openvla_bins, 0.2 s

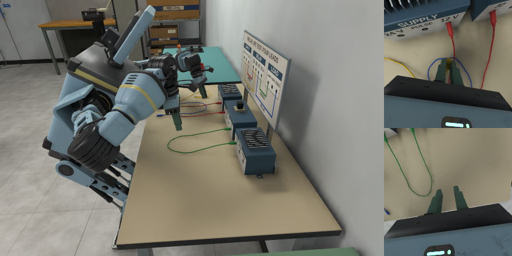R -47 -13 808, 21 83 52, 5 52 -85, 28. L 72 -186 1323, 33 87 37, -42 48 -77, 11. Base. Camera 1467, -3 -85 -53

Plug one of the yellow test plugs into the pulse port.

128 128 128 128 128 128 65 144 126 143 128 77 95 0 128 128 128
